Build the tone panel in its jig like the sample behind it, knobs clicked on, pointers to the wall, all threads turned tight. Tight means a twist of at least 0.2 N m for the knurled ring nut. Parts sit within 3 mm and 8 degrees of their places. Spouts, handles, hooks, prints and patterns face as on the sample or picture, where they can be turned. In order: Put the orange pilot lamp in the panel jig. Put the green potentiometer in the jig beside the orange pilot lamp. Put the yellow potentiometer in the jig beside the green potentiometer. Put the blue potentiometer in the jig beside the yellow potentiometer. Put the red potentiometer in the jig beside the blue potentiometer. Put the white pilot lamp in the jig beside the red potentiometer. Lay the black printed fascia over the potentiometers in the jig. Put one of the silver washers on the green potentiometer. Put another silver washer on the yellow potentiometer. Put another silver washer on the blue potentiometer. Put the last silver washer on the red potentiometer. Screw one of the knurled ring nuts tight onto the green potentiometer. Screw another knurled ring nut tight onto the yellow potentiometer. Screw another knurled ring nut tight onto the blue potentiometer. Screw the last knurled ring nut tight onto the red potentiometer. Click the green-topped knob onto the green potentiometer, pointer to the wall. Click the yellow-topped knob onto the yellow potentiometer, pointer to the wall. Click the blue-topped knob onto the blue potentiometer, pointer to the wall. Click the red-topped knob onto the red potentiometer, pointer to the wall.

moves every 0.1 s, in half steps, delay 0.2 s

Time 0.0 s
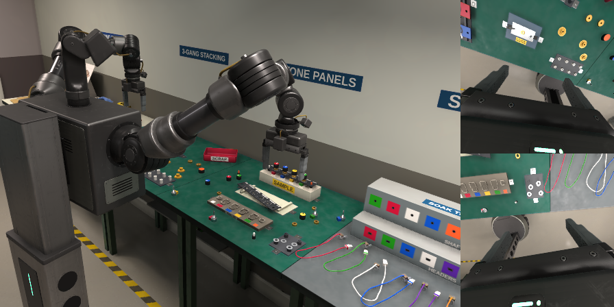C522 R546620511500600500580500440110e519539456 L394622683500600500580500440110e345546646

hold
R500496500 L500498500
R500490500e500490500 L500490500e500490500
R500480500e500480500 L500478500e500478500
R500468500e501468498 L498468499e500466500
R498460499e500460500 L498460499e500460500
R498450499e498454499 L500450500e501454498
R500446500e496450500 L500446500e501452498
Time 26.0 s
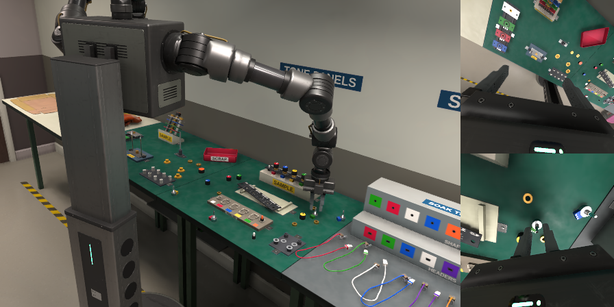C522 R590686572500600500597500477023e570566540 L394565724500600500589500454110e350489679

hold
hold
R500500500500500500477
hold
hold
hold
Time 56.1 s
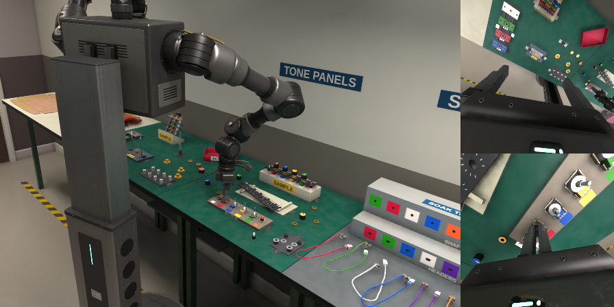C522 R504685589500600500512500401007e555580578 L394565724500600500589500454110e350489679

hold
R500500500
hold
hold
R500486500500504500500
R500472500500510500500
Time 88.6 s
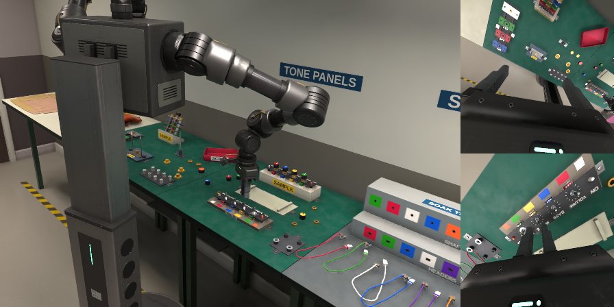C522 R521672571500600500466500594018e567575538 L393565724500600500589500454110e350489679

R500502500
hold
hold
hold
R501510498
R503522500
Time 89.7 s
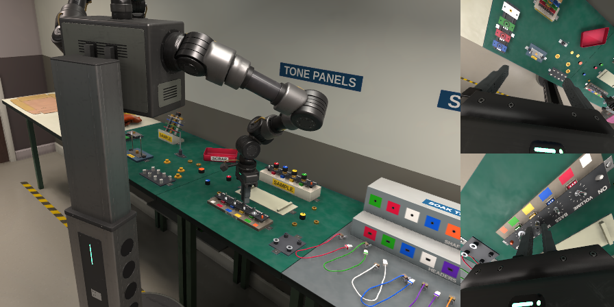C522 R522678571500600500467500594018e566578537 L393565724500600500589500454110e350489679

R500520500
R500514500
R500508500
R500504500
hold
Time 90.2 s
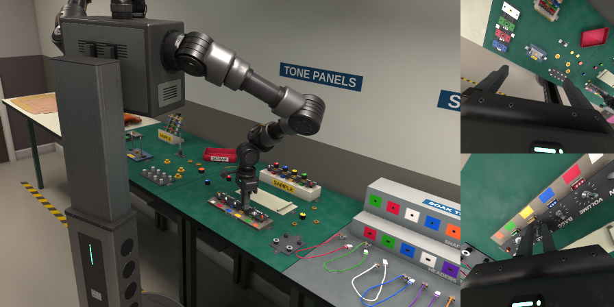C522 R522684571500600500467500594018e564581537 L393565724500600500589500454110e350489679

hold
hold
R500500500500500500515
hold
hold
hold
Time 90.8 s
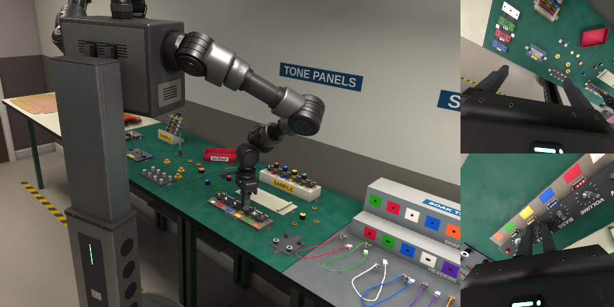C522 R522685571500600500467500594019e564581537 L393565724500600500589500454110e350489679

hold
hold
R500486500
R500470500
R504452495
R508444486
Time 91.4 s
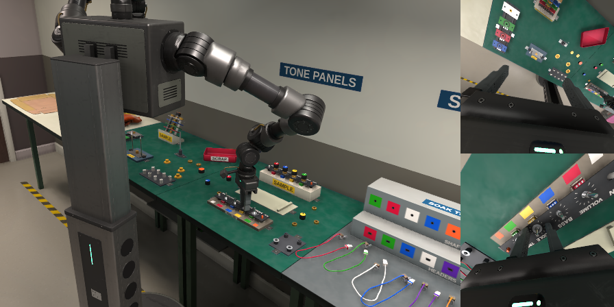C522 R522683571500600500467500594033e564581537 L394565724500600500589500454110e350489679

R520450465
R537468443
R552486419
R560498405
R564506398
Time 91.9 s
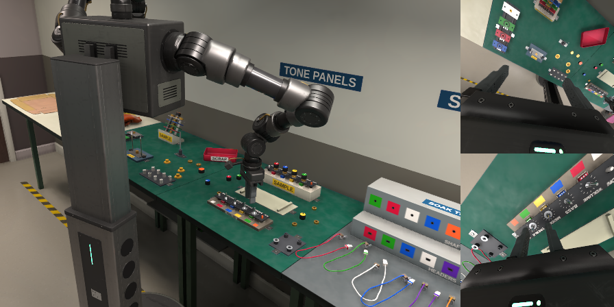C522 R527672563500600500467500594033e568572529 L393565724500600500589500454110e350489679

R564510398
R565510401
R565510401
R565512401
R561516403
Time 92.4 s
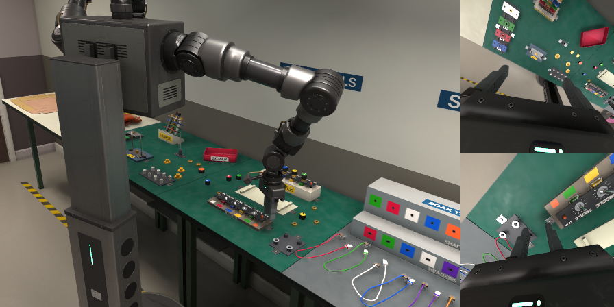C522 R544674537500600500467500594033e566556506 L393565723500600500589500454110e350489679

R551520421
R539522440
R524522463
R511518481
R502512494
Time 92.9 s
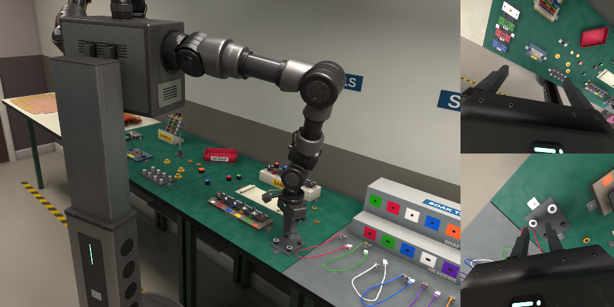C522 R557679517500600500467500594033e564549499 L394565723500600500589500454110e350489679

R501506498
R500504500
hold
hold
hold
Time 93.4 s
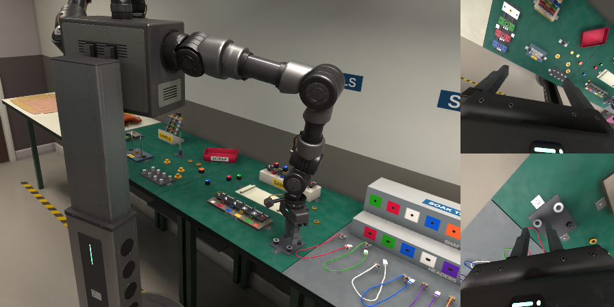C522 R558681516500600500467500594033e564551499 L393565724500600500589500454110e350489679

R499508502
R497518500
R498528499
R501530498
R500524500
R499514502
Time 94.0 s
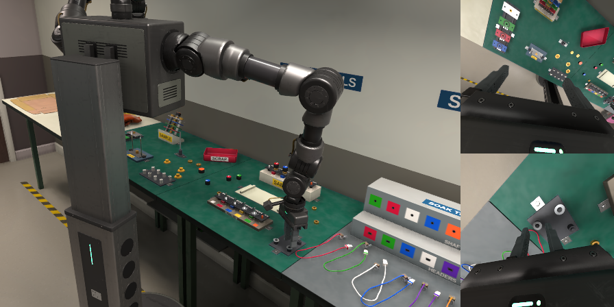C522 R557685516500600500467500594033e564554500 L393565724500600500589500454110e350489679

R500508500
hold
hold
hold
R500500500500500500467
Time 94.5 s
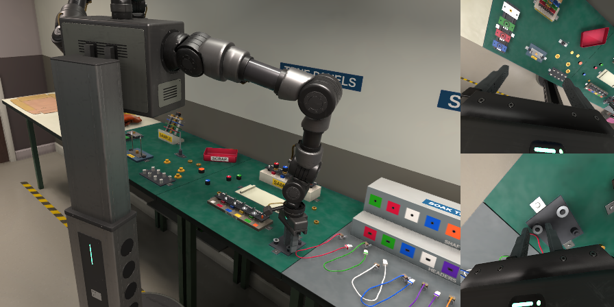C522 R558689516500600500467500594033e564557502 L393565724500600500589500454110e350489679

hold
hold
hold
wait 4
R499486502
R496470505
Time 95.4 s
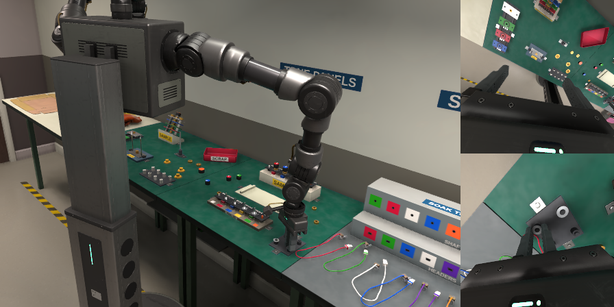C522 R558689516500600500467500594018e564558502 L394565724500600500589500454110e350489679

R485458521
R470452540
R452456566
R440464585
R435476596
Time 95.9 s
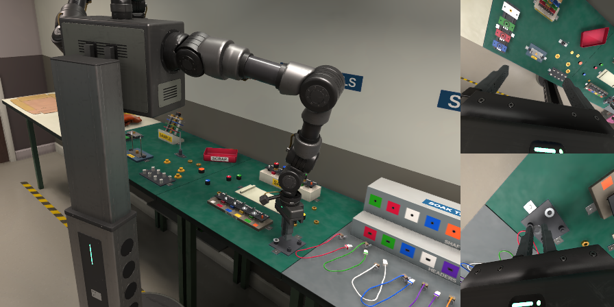C522 R554680521500600500467500594018e565552500 L394565723500600500589500454110e350489679

R433482598e513538547
R433484598e514546562
R433482598
R432482596
R432484596
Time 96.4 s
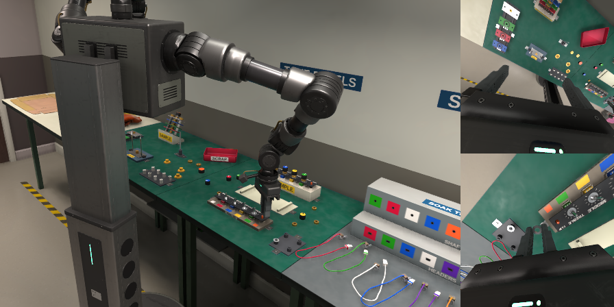C522 R537674546500600500467500594018e567558509 L394565724500600500589500454110e350489679

R432484599
R432486596
R439492589e486548631
R447500575
R463510550
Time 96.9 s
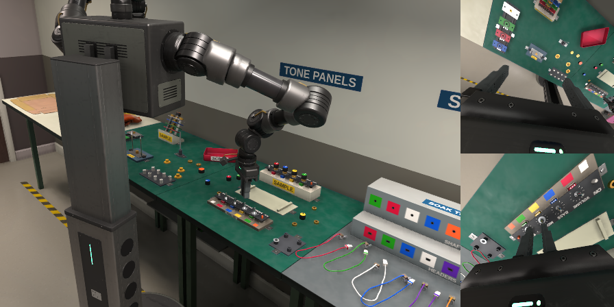C522 R519670570500600500466500594018e567573534 L394565724500600500589500454110e350489679

R477516528
R492514511
R498508503
R500504500
hold
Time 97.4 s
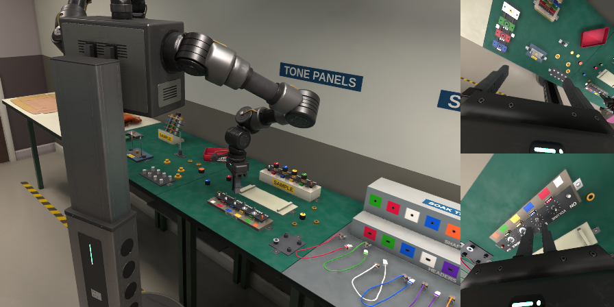C522 R513672580500600500467500594018e563581552 L393565724500600500589500454110e350489679

hold
hold
hold
hold
R500510497
R500522497
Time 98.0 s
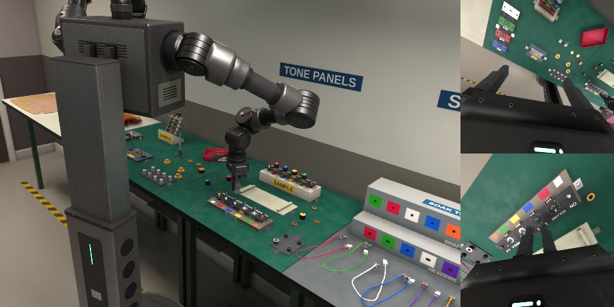C522 R513673580500600500467500594018e563581552 L393565724500600500589500454110e350489679

R498532499
R500534500
R500534500501500498500
R500532500
R500526500
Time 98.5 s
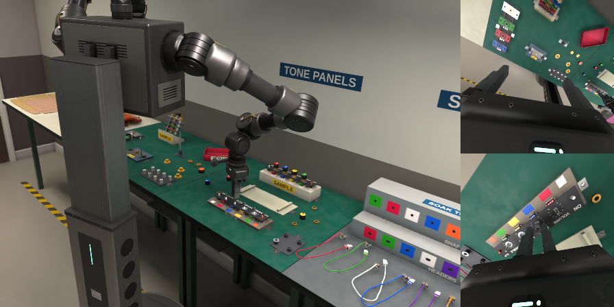C522 R513678580500600500467500594018e562584551 L393565724500600500589500454110e350489679

R500518500
R500512500
R498508499
hold
hold
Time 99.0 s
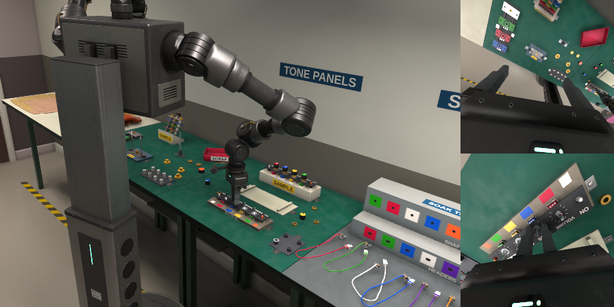C522 R513684580501600500467500594018e560587549 L393565724500600500589500454110e350489679

hold
R500500500500500500515
hold
hold
hold
hold
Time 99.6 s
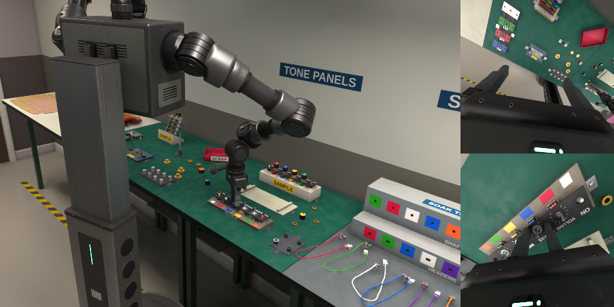C522 R512685580501600500467500594033e560587549 L393565724500600500589500454110e350489679

hold
E501500
E504500
E506500
hold
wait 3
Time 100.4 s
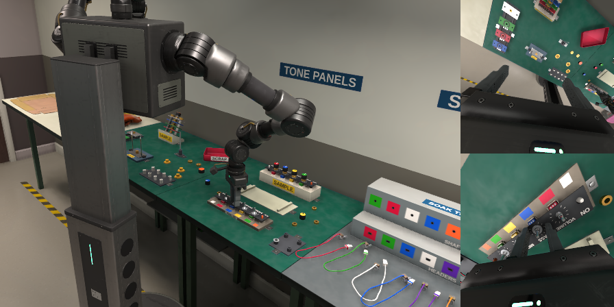C522 R512685580501600500467500594033e560587549 L393565724500600500589500454110e350489679

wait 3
R501486498
R501472498499500502500
R504454495
R507444488
R522452469
R535466444
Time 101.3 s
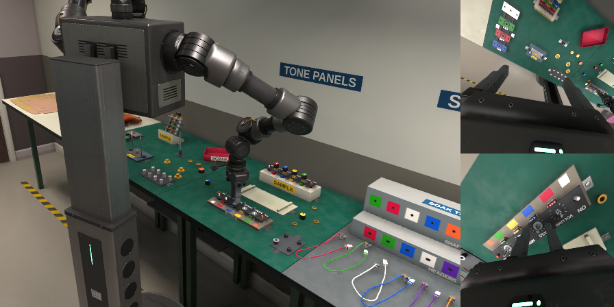C522 R513680579500600500467500594033e562584549 L393565724500600500589500454110e350489679

R550486422
R558498408
R564506400
R565508399
R564510400
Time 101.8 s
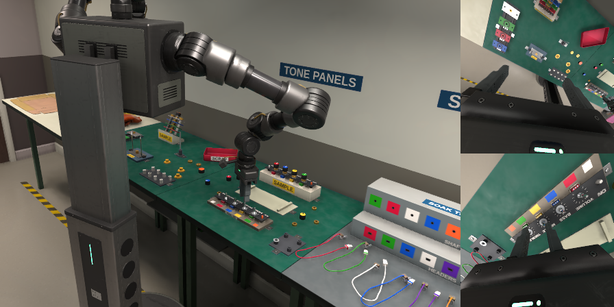C522 R522673565500600500467500594033e567574531 L393565724500600500589500454110e350489679

R561510403
R561512403
R559516407
R551522421
R539524439
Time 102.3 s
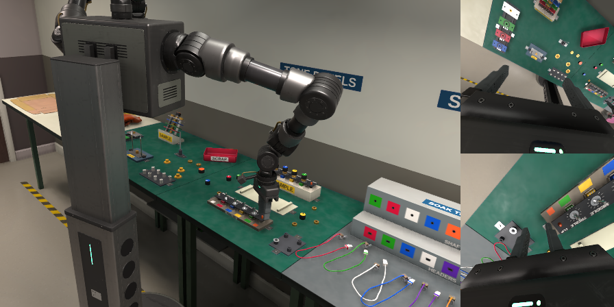C522 R539675539500600499467500594033e566558506 L393565724500600500589500454110e350489679

R522522464
R512518484
R501512496
R500506500
hold
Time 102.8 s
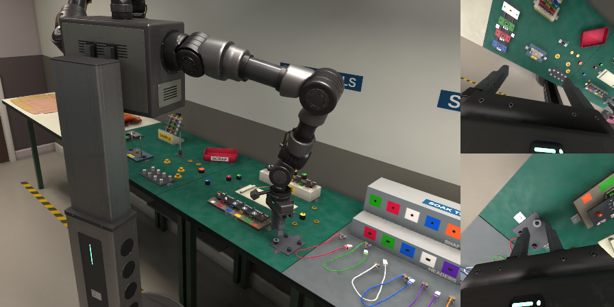C522 R548681525500600500467500594033e565554502 L394565723500600500589500454110e350489679

hold
hold
R500510500
R500520500
R500528500
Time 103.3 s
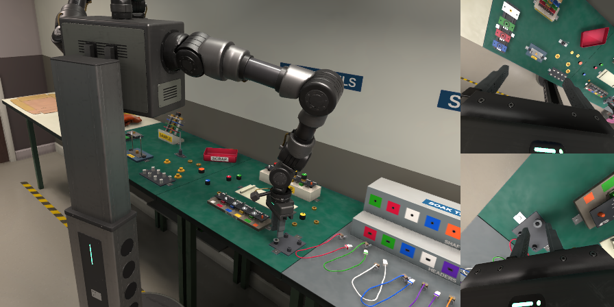C522 R548682525500600500467500594033e565555502 L394565724500600500589500454110e350489679

R500530500
R500524500e502518514
R498514499e501512511
R499506502e501504506
Re500502503
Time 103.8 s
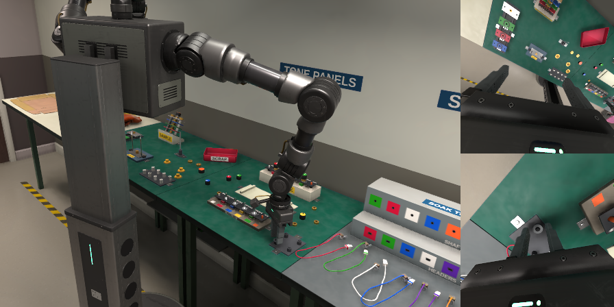C522 R548688525500600500467500594033e565560505 L394565724500600500589500454110e350489679

R500500500
hold
hold
R500500500500500500467
hold
hold
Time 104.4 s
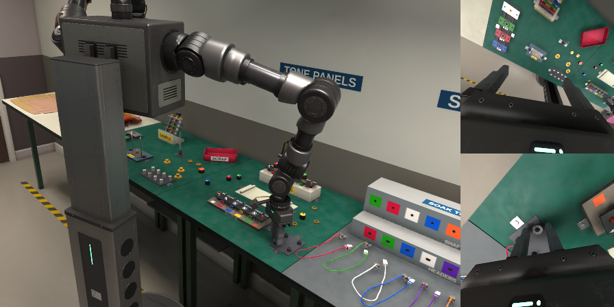C522 R548689525500600500467500594033e565561505 L393565724500600500589500454110e350489679

hold
hold
hold
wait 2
R499486502
R496472505
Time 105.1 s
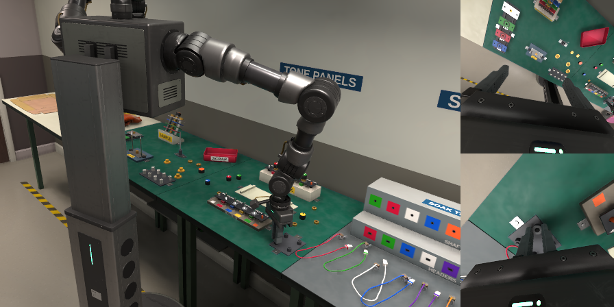C522 R548689525500600500467500594018e565561505 L394565724500600500589500454110e350489679

R487460520
R471454541
R455456566
R442464582
R435474594
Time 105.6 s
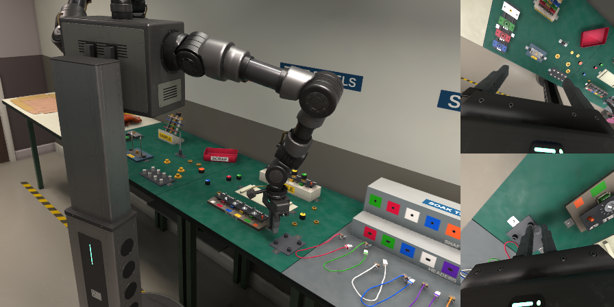C522 R544680531500600500467500594018e565557504 L394565723500600500589500454110e350489679

R435480599
R433482597
R434482596e505560599
R433482597e500558618
R434484596e492554632
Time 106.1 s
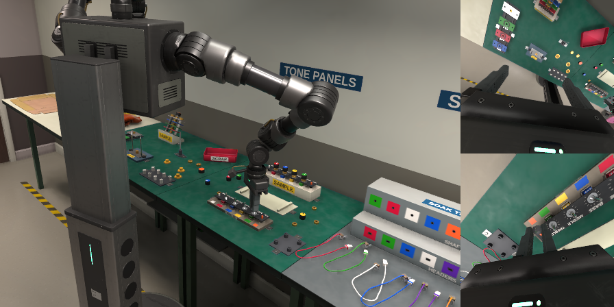C522 R527674555500600500467500594018e567566517 L394565724500600500589500454110e350489679

R433484597e482552642
R434486593e473542643
R440492585e468528634
R450500572e468512617
R465510549e476506580
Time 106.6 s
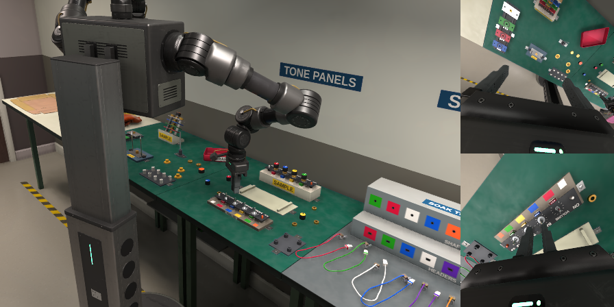C522 R510670579500600500466500594018e564580550 L394565724500600500589500454110e350489679

R479514527
R491514511
R498508503
R500504500
hold
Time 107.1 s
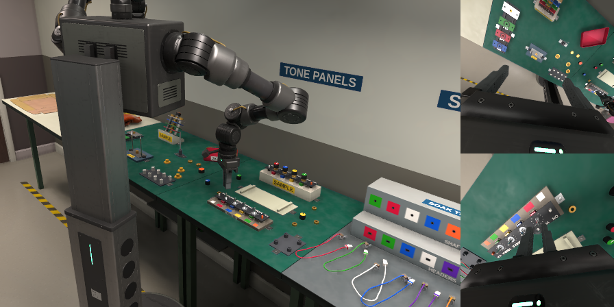C522 R504672589500600499467500594018e558582568 L393565724500600500589500454110e350489679

hold
hold
hold
hold
R500512497
R498522499
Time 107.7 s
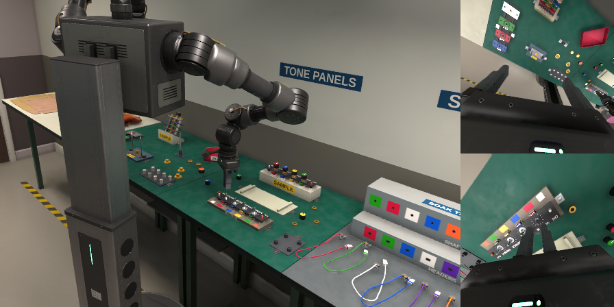C522 R504673589500600500467500594018e558583568 L393565724500600500589500454110e350489679

R498532499
R500534500
R498534499
R500530500
R500526500
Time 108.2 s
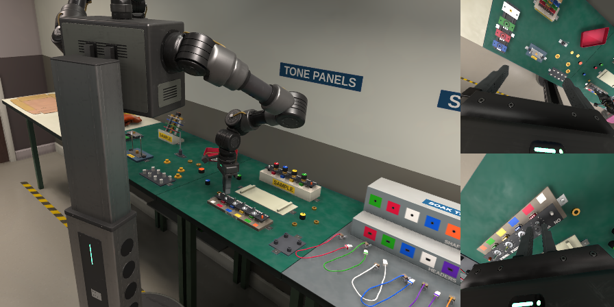C522 R504679589500600499467501594018e557586566 L393565724500600500589500454110e350489679

R500520500
R500512500
R500508500
R500504500
hold
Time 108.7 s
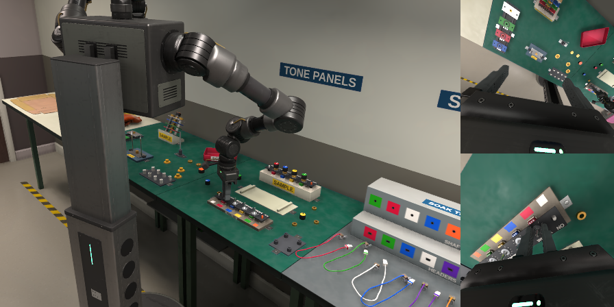C522 R504685589500600500467500594018e555589564 L393565724500600500589500454110e350489679

hold
R500500500500500500515
hold
hold
hold
hold
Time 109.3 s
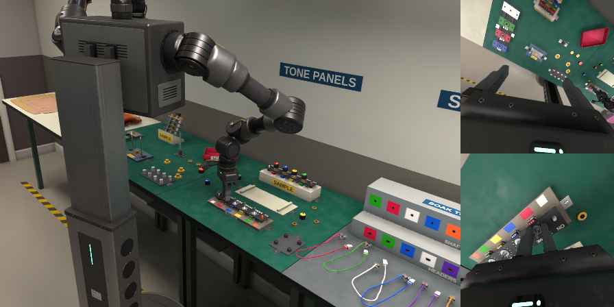C522 R504685589500600500467500594026e555590564 L393565724500600500589500454110e350489679

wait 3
R500486500500498500500
R501470498500492500500
R506452499501484498500
R514444495500478500500
R537452488500472500500
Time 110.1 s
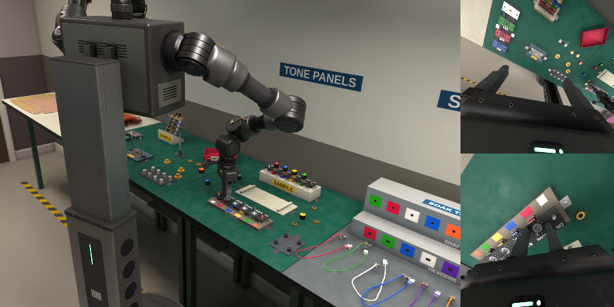C522 R504682589500600500465500594033e556588565 L394565724500600500589500454110e350489679

R563468477500468500500
R588486467500464500500e545446418
R605498465500464500500
R612506462500464500500
R612510462500464500500
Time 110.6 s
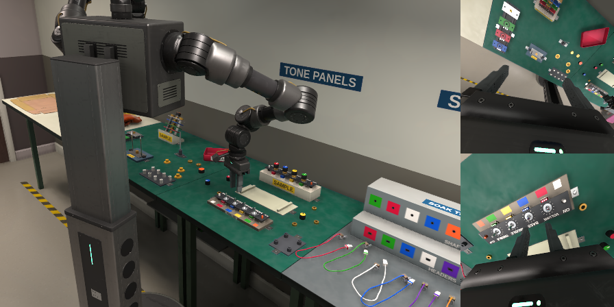C522 R516672585500600500442500582033e564577556 L393565724500600500589500454110e350489679

R612510462500464500500
R612510462500464500500
R612512462500464500500
R612512462500464500500
R612512462500464500500
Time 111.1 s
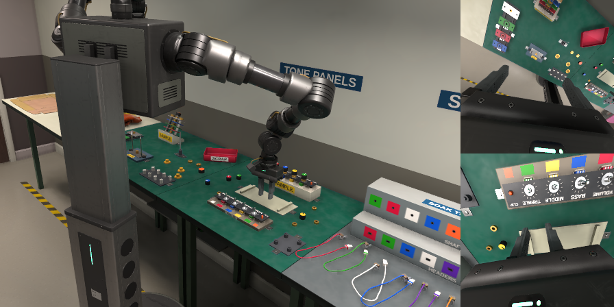C522 R544675575500600500420500560033e570566534 L393565724500600500589500454110e350489679

R612510462500464500500e503478477
R609512463501464498500e503484487
R607516466501464498500
R590520471500466500500
R568524477500468500500
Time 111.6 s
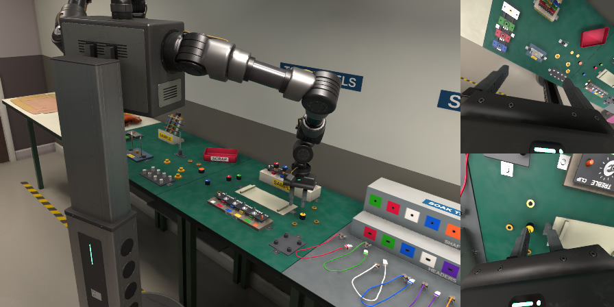C522 R573678565500600500405500532033e571560526 L394565724500600500589500454110e350489679

R544524486501474498500
R520520493501480498500
R507512498500488500500
hold
R500502500
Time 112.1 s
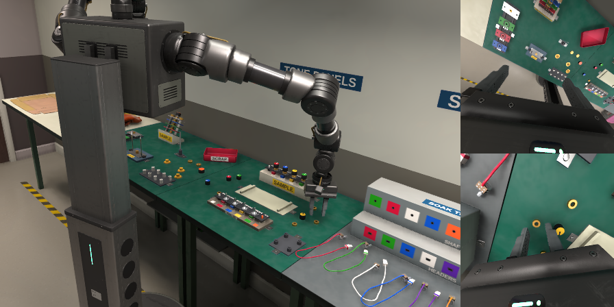C522 R589684560500600500400500507033e570563528 L394565724500600500589500454110e350489679

hold
hold
hold
R499508502
R499520502498498499500
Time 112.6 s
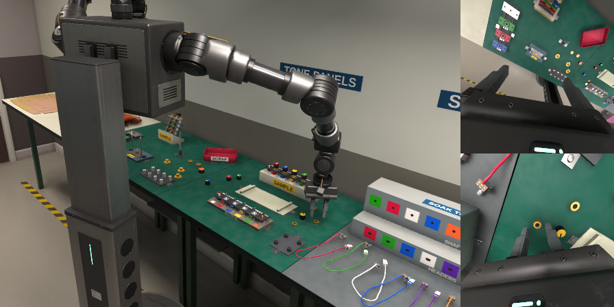C522 R589684560500600500400499505033e570564529 L394565724500600500589500454110e350489679

R500530503
R500532503
R500526503
R500516500
hold
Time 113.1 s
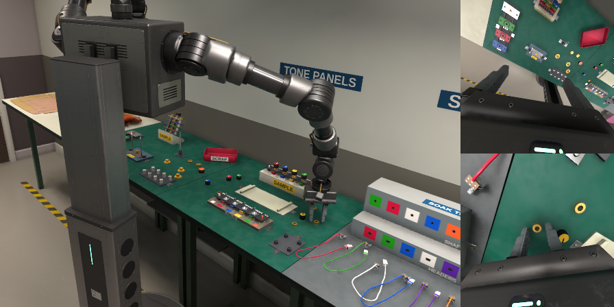C522 R589690561500600499400500504033e569568532 L394565724500600500589500454110e350489679

R498502499
hold
R500500500501500498467
hold
hold
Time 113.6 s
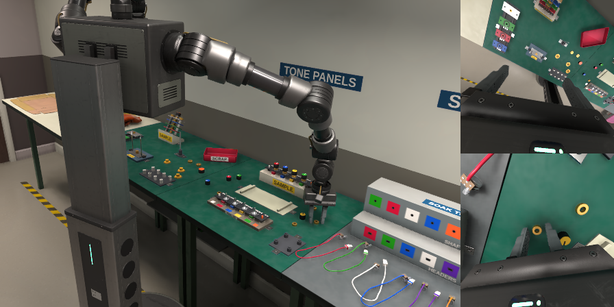C522 R589692561500600500400500504033e569570533 L393565724500600500589500454110e350489679

hold
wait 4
R500488500
R494474501
R477458500500492500500
R457448500499482502500
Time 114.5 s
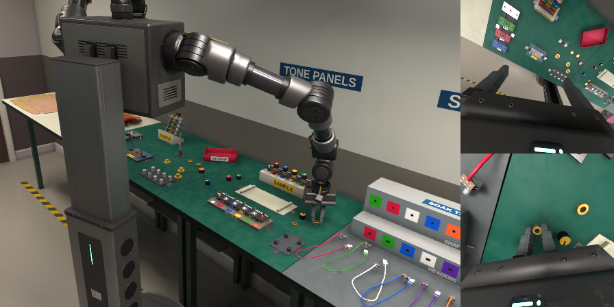C522 R589691561501600500400501504018e569569533 L394565724500600500589500454110e350489679

R430448502499468502500
R409454503500454500500
R395462502502446501500
R389468503500442503500
R390470502499442502500
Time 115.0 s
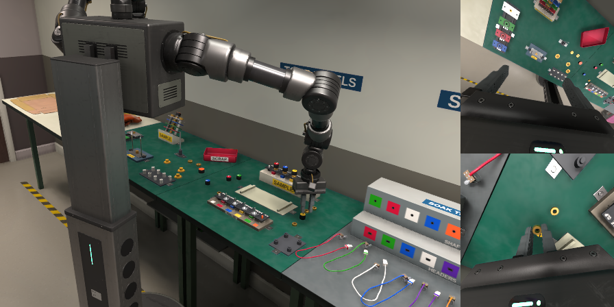C522 R576679561501600500401501483018e571560525 L394565724500600500589500454110e350489679

R389472503499440502500e503496510
R391474504500442500500
R394478504500442500500
R408486502499442502500
R423496502499442502500
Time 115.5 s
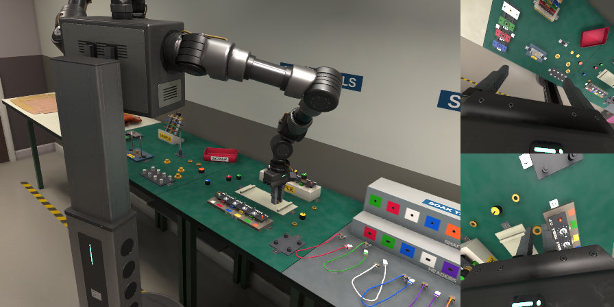C522 R548672562501600500423501436018e571558524 L394565724500600500589500454110e350489679

R450506502500448500500
R473512499500454500500
R488512499499468502500
R497506500500484500500
R500502500
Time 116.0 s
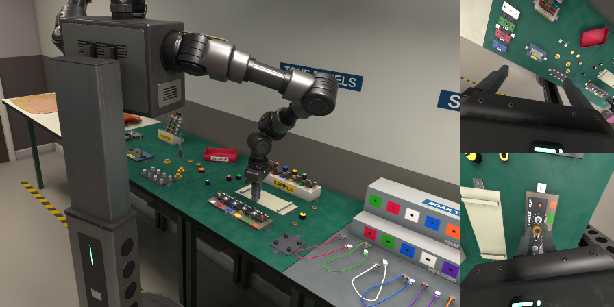C522 R531671562500600500461500408018e570563530 L393565724500600500589500454110e350489679

hold
hold
R500500500
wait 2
R500512500
R500526500
